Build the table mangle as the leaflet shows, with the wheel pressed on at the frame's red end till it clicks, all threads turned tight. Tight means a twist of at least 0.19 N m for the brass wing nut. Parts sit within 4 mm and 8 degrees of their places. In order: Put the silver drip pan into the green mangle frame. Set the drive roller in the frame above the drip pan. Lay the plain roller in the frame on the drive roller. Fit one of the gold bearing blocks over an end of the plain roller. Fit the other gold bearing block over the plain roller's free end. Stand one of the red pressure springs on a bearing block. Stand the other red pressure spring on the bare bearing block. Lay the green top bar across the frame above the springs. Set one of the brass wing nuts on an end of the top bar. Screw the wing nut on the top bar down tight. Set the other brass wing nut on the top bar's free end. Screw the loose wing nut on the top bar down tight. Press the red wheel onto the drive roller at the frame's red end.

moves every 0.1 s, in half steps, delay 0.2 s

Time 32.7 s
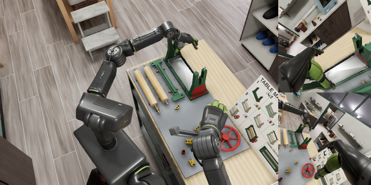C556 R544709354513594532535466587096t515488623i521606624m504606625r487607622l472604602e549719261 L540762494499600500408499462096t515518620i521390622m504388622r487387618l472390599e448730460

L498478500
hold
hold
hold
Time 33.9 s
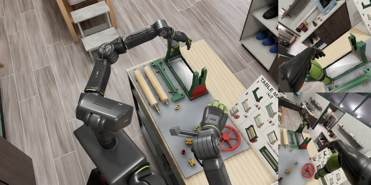C556 R543709354512594532535466587096t515488623i521606624m504606625r487607622l472604602e549719260 L525768489499600501408499462081t515506624i521412625m504407625r487406622l473407608e432732465

L421562471t500494501m500501500r500508500l500506501e412526506
L421562471500500500500t500476502i500509500m500503500r500506500l500504500
L423560471t500494501i500501500m500504500
L421562471498500500500t500496499r500501500
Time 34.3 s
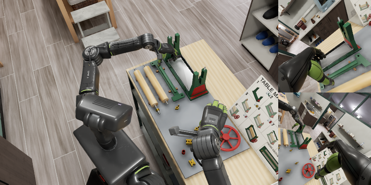C556 R543709354512594532535466587096t515488623i521606624m504606625r487607622l472604602e549719261 L507782482499600501408500462062t515494626i521421625m504413625r487417622l473415609e411737467

L421562471t500501499i500499500m500501500
L421562471t501480499i500510499m500504499
L419562471500500500500t500496500i500499500m500501500
L423560473t500498500i500498500m500501500
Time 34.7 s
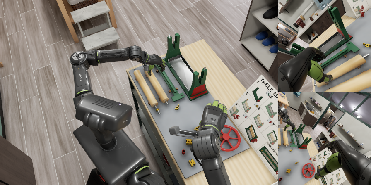C556 R543709354512594532535466587096t515488623i521606624m504606625r487607622l472604602e549719261 L492795477500600500408500462057t516491625i521422625m504417625r487417622l473415609e393743464

L436550476t499503500i500494501
L450538480
L473520488
hold
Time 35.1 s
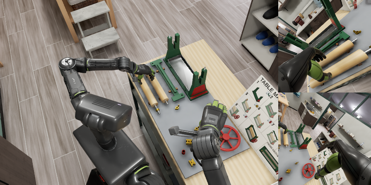C556 R543709354513594532535466587096t515488623i521606624m504606625r487607622l472604602e549719261 L478806472500600500408500461055t515489625i521418626m504418625r487417622l473415609e380745458

hold
hold
hold
L498498498
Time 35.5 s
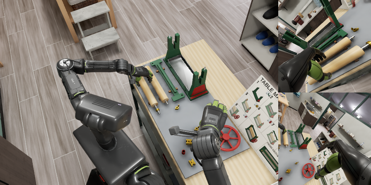C556 R543709354512594532535466587096t515488623i521606624m504606625r487607622l472604602e549719261 L477807471500600500408500462055t515488625i521418626m504418625r487417622l473415609e379745457

L498502498
L500516498500498500500
L500534498
L500544498
L500544498
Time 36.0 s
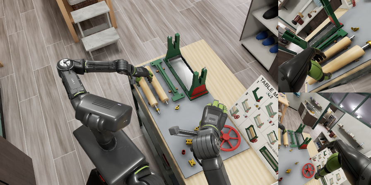C556 R543709354513594532535466587096t515488623i521606624m504606625r487607622l472604602e549719261 L477810471500600500408500461055t515488625i521418626m504418625r487417622l473415609e380746458

L500538498
L498530498
L498518498m500497501
Lm500495502
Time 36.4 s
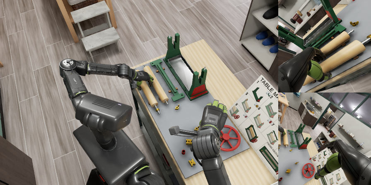C556 R543709354513594532535466587096t515488623i521606624m504606625r487607622l472604602e549719261 L477818471500600500408500461053t515488625i521418626m504422624r487417622l473415609e381748459

Lm500494501
Lm500493501
Lt500494500i500505500m500504501r500506500l500507500
Lt500488500i500511500m500510501r500512500l500513500
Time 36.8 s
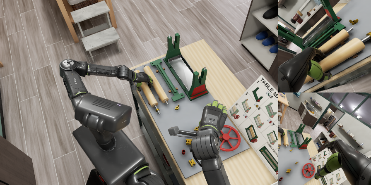C556 R543709354513594532535466587096t515488623i521606624m504606625r487607622l472604602e549719261 L476820471500600500408500461053t515488625i521418626m504422625r487417622l473415609e381748459

Lt500488500i500512500m500510500r500512500l500513500
Lt500497500i500502499m500502499r500508500l500507500
Lt501485496i500505498m500504497r500502499
Lt503468490i500513496m500508496r500504499
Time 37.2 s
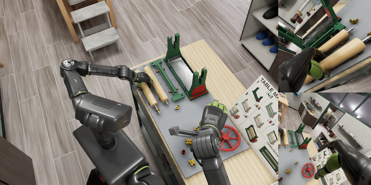C556 R544709354513594532535466587096t515488623i521606624m504606625r487607622l472604602e549719261 L477821471500600500408500461039t515482625i521428626m504428627r487427622l473428609e382748459

Lt504457483i499520494m500512496r501506499
Lt504460484r501506499l500503500
Lt504458484i499523494m501515496
Lt504459484
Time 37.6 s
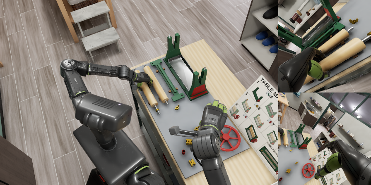C556 R543709354513594532535466587096t515488623i521606624m504606625r487607622l472604602e549719261 L477821471500600500408499461036t515479624i520428625m504428625r488427622l472429609e382748459

hold
Lt504460485i500521494m500514496
Lt503463487i500519495m500513496
Lt503466488i500517495m500512496r500505499
L498494498t502468490i499516496m501511497
Lt502469491i499515496
Lt502470491
Lm500510497r500504499
Lt502470491i500514496
L500480498
L502454500t502469490i500515496
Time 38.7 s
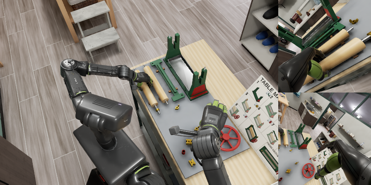C556 R543709354513594532535466587096t515488623i521606624m504606625r487607622l472604602e549719261 L477820471500600500408499461037t515480624i521428625m504428626r487427622l473430609e382748459

L521428506t501468490i499517496m500511497
L547414514t500466489i499518495m501511496r501504499l500502500e534484519
L568412520t500465488m501512496e557482527
L576414523l501502500e567482526
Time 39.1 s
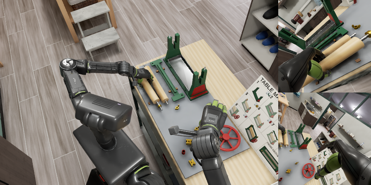C556 R543709354513594532535466587096t515488623i521606624m504606625r487607622l472604602e549719261 L484806474500600500408500461036t517480624i521428625m504429626r487428621l472431609e384746460

L574422524e570480522
L572418524e572476520
L572416524e572476516
L572418522500500498500e575474511
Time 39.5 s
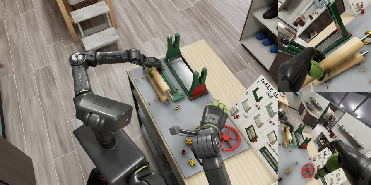C556 R544709355512594532535466587096t515488623i521606624m504606625r487607622l472604602e549719261 L501789480499600500408499461036t517480624i521428625m504429626r488428621l473431609e400741466

L574418524e581470507
L572420524e580466501
L572420524
L574418524t499466488m500511496
